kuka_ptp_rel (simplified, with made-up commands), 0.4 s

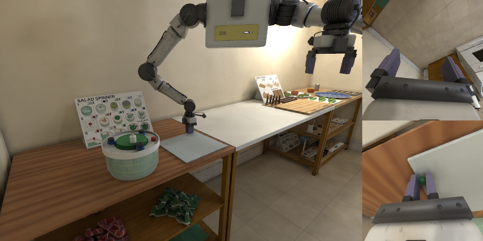R joints 1 47 -99 101 -6 -55 153, -4 -245 22, 0 0 -100, 80 60 0, 17. L joints 59 56 -64 119 75 -98 58, 445 270 445, 0 0 -100, 0 100 0, 94. Torso joints 630. Base. Camera 1170 -84 498, -93 -17 -32, -18 98 -1

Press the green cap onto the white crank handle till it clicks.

R: PTP_REL {A1 0.28, A2 1.99, A3 0.32, A4 3.92, A5 0.51, A6 -1.88, A7 -0.91}
R: GRIP(0.0)
L: PTP_REL {A1 0.00, A2 -0.06, A3 -0.01, A4 -0.02, A5 -0.02, A6 0.01, A7 0.03}
